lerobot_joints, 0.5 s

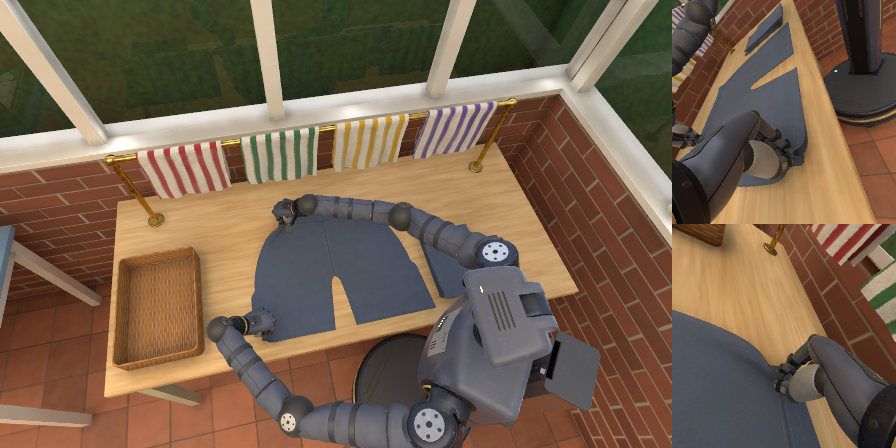R joints 63 19 -58 48 41 -53 26, 759 -194 17, 3 0 -100, 100 3 3, 0, tips 15 35 125, 20 51 126, 5 50 126, -13 47 121, -27 49 109. L joints 63 24 -57 48 95 -96 -101, 582 177 16, -1 -2 -100, 51 86 -2, 0, tips 15 -36 124, 21 -51 126, 2 -51 126, -13 -48 122, -27 -49 109. Torso joints 661. Base. Camera 270 354 1273, 22 -45 -87, -87 -49 3
{"right_j1.pos": 63.2, "right_j2.pos": 18.9, "right_j3.pos": -58.1, "right_j4.pos": 48.2, "right_j5.pos": 40.6, "right_j6.pos": -53.1, "right_j7.pos": 26.5, "right_grip.pos": 0, "right_thumb_x.pos": 15.0, "right_thumb_y.pos": 34.7, "right_thumb_z.pos": 125.2, "right_index_x.pos": 20.1, "right_index_y.pos": 50.6, "right_index_z.pos": 125.7, "right_middle_x.pos": 5.4, "right_middle_y.pos": 49.8, "right_middle_z.pos": 125.9, "right_ring_x.pos": -12.6, "right_ring_y.pos": 47.1, "right_ring_z.pos": 121.4, "right_little_x.pos": -27.2, "right_little_y.pos": 49.0, "right_little_z.pos": 109.3, "left_j1.pos": 62.8, "left_j2.pos": 23.5, "left_j3.pos": -56.9, "left_j4.pos": 48.0, "left_j5.pos": 95.1, "left_j6.pos": -96.2, "left_j7.pos": -101.4, "left_grip.pos": 0, "left_thumb_x.pos": 14.6, "left_thumb_y.pos": -36.4, "left_thumb_z.pos": 124.5, "left_index_x.pos": 21.4, "left_index_y.pos": -50.9, "left_index_z.pos": 125.8, "left_middle_x.pos": 1.8, "left_middle_y.pos": -51.1, "left_middle_z.pos": 125.6, "left_ring_x.pos": -12.5, "left_ring_y.pos": -47.5, "left_ring_z.pos": 122.1, "left_little_x.pos": -27.2, "left_little_y.pos": -49.3, "left_little_z.pos": 109.3, "t1.pos": 660.7, "forward.pos": 0.0, "left.pos": 0.0, "turn_left.pos": 0.0}

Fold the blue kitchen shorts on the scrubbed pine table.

{"right_j1.pos": 63.1, "right_j2.pos": 19.4, "right_j3.pos": -58.0, "right_j4.pos": 49.0, "right_j5.pos": 40.8, "right_j6.pos": -53.3, "right_j7.pos": 26.2, "right_grip.pos": 0, "right_thumb_x.pos": 20.3, "right_thumb_y.pos": 74.6, "right_thumb_z.pos": 104.7, "right_index_x.pos": 18.7, "right_index_y.pos": 28.0, "right_index_z.pos": 114.8, "right_middle_x.pos": 4.8, "right_middle_y.pos": 38.1, "right_middle_z.pos": 119.7, "right_ring_x.pos": -12.5, "right_ring_y.pos": 47.0, "right_ring_z.pos": 121.2, "right_little_x.pos": -27.5, "right_little_y.pos": 49.3, "right_little_z.pos": 109.2, "left_j1.pos": 63.0, "left_j2.pos": 23.9, "left_j3.pos": -56.9, "left_j4.pos": 49.2, "left_j5.pos": 95.0, "left_j6.pos": -96.7, "left_j7.pos": -100.4, "left_grip.pos": 0, "left_thumb_x.pos": 20.1, "left_thumb_y.pos": -74.0, "left_thumb_z.pos": 105.6, "left_index_x.pos": 18.3, "left_index_y.pos": -28.3, "left_index_z.pos": 114.7, "left_middle_x.pos": 5.1, "left_middle_y.pos": -39.7, "left_middle_z.pos": 119.6, "left_ring_x.pos": -12.5, "left_ring_y.pos": -47.7, "left_ring_z.pos": 122.0, "left_little_x.pos": -27.5, "left_little_y.pos": -49.6, "left_little_z.pos": 109.3, "t1.pos": 660.5, "forward.pos": 0.4, "left.pos": 0.0, "turn_left.pos": 0.0}
